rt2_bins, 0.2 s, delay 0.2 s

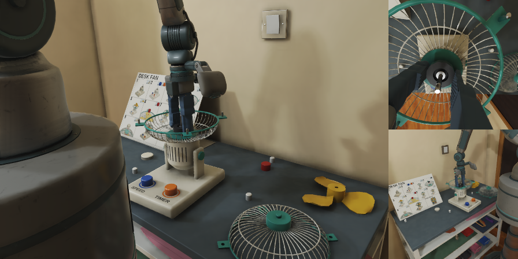R 459 212 188, -1 -8 -100, 0 -100 8, 49. Base. Camera 12 -460 464, 54 77 -33, 81 -59 -4

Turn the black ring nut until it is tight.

0 122 134 128 127 128 41 144 128 128 128
